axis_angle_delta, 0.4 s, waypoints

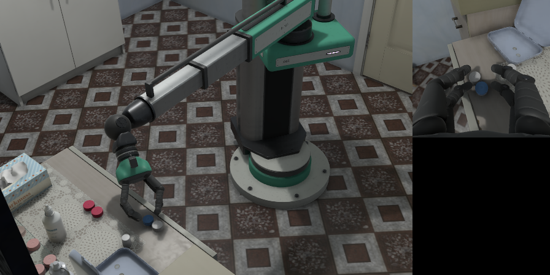R 756 -681 749, 81 13 -57, 16 -99 0, 36, tips 18 -26 147, 18 26 147, -18 26 146, -18 -26 147. Camera 1660 -700 1742, -75 16 -64, 24 97 -5

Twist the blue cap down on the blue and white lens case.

position: 0.0 0.0 9.6; rotation: 0.16 -0.98 0.12 0.2; gripper: 3.6; thumb: 0.0 0.0 0.0; index: 0.0 0.0 0.0; middle: 0.0 0.0 0.0
